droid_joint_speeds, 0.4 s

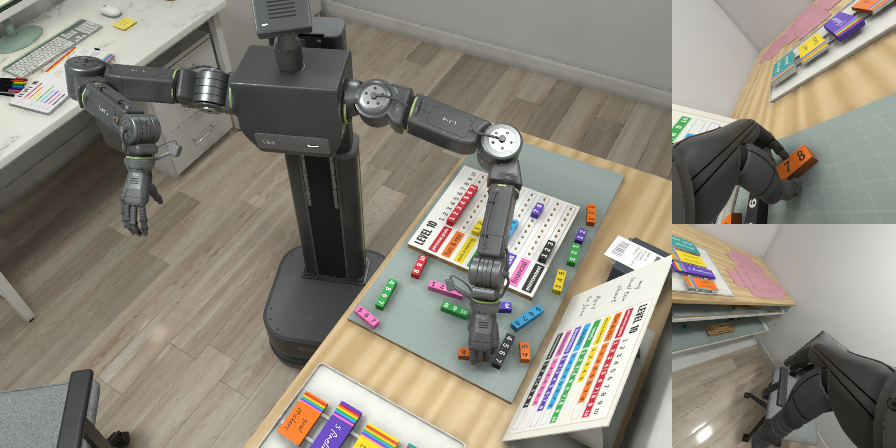R joints 144 76 -130 138 75 -72 63, 420 -259 1083, 0 0 -100, 100 0 0, 81, tips 13 -10 103, 18 89 104, 3 90 105, -11 90 102, -24 88 86. L joints 56 79 -78 85 74 -32 17, 517 499 849, 0 0 -100, -100 -6 0, 17, tips 13 -19 104, 13 -59 106, 5 -37 62, -9 -34 55, -18 -33 50. Torso joints 721. Base. Camera 1250 436 2099, -64 -19 -75, -21 97 -8

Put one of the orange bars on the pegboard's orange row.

[0.00, 0.00, 0.00, 0.00, 0.00, 0.00, 0.00, 0.00, 0.000, 0.000, 0.000, 0.000, 0.000, 0.000, 0.000, 0.000, 0.000, 0.000, 0.000, 0.000, 0.000, 0.000, 0.000, -0.01, -0.01, 0.00, -0.01, 0.00, 0.01, 0.00, 0.92, 0.000, -0.010, 0.003, 0.000, 0.011, 0.000, 0.000, 0.000, 0.000, 0.000, 0.000, 0.000, 0.000, 0.000, 0.000, 0.000, 0.000, 0.000, 0.000]
